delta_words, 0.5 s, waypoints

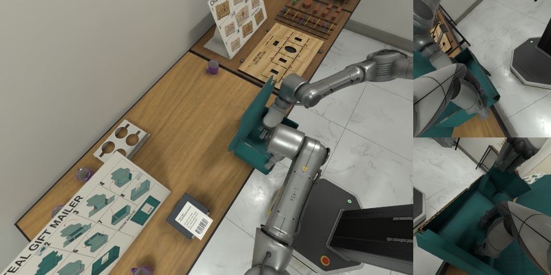R 245 799 380, -3 100 4, -59 1 -81, 42, tips 14 21 134, 25 78 135, 7 80 136, -11 43 71. L 209 698 208, -22 93 -30, -55 -37 -75, 0, tips 17 -33 121, 21 -46 120, 7 -48 68, -11 -46 60. Base. Camera 1548, -4 91 41, 100 4 0

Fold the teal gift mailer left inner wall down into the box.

R right 1 down 10 near 1 tipaway 1 tipright 1 open 10t499500500i502518501m500500500r500500500 L left 30 up 6 near 42 tipaway 10 tipright 8 open 2t500503500i500498501m500500500r500501500 B500500500
